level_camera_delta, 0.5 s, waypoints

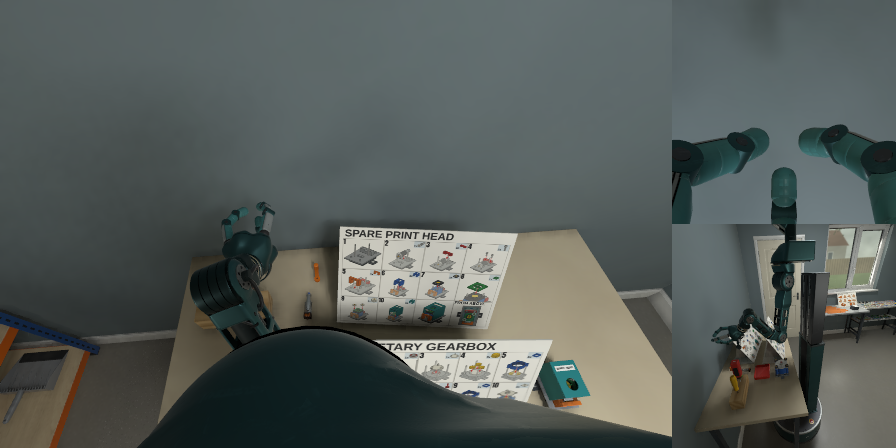R -174 516 378, -13 22 97, -25 -95 18, 25, tips 0 -21 153, 18 10 153, -18 10 153. Base. Camera 861, 0 82 57, 100 0 0

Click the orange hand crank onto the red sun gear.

R518608543461473456501t500500500i500500500m500500500 B500500500
